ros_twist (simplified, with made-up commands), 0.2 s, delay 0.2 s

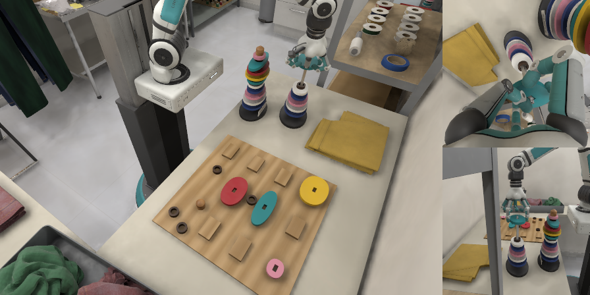R 495 266 280, -3 12 -99, -27 95 13, 100, tips 0 28 100, 26 -8 108, 41 56 146, -45 61 146, -26 -8 108. Base. Camera 719 -626 842, -37 54 -76, 83 56 0

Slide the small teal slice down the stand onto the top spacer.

twist: {linear: {x: 0.003, y: 0.002, z: -0.166}, angular: {x: 0.00, y: 0.00, z: 0.00}}
gripper: {position: 0.085}
thumb: {thumb_x: 0.000, thumb_y: 0.000, thumb_z: 0.000}
index: {index_x: 0.000, index_y: 0.000, index_z: 0.000}
middle: {middle_x: 0.000, middle_y: 0.000, middle_z: 0.000}
ring: {ring_x: 0.000, ring_y: 0.000, ring_z: 0.000}
little: {little_x: 0.000, little_y: 0.000, little_z: 0.000}
cmd_vel: {linear: {x: 0.000, y: 0.000}, angular: {z: 0.00}}
